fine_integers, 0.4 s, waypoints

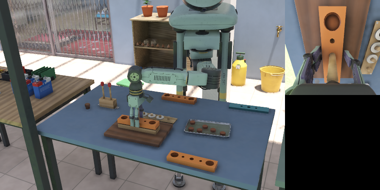R 673 -288 71, 0 0 -100, -98 22 0, 64. Base. Camera 1984 62 826, -88 -22 -42, -21 98 -6
67342,-28799,7069,19614,-24522,-7,6386,0,0,0

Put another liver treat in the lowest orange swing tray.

67269,-27633,19197,19607,-24525,-12,6390,-14,-6,0
